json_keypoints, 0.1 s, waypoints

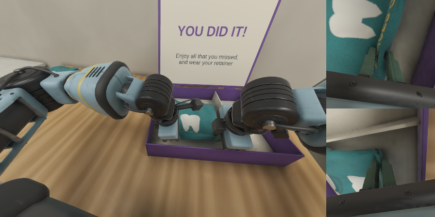R 491 -101 42, 30 6 -95, -94 -17 -31, 8. L 477 33 31, 26 -26 -93, -96 -19 -22, 21. Base. Head 15 42. Camera 240 22 362, 72 19 -67, 26 -97 0
{"right": {"points": [454.6, -107.9, 156.5, 504.2, -98.9, 46.7, 478.1, -103.7, 38.1]}, "left": {"points": [446.1, 64.4, 142.2, 457.9, 28.9, 26.4, 497.0, 36.5, 35.2]}, "base": [0.0, 0.0, 0.000], "head": [0.260, 0.732]}

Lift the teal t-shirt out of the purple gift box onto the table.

{"right": {"points": [454.3, -108.1, 156.7, 504.5, -98.9, 47.2, 478.2, -103.7, 38.4]}, "left": {"points": [454.3, 67.0, 142.5, 464.1, 30.3, 27.8, 490.7, 35.3, 31.8]}, "base": [-0.2, 0.2, 0.000], "head": [0.256, 0.733]}
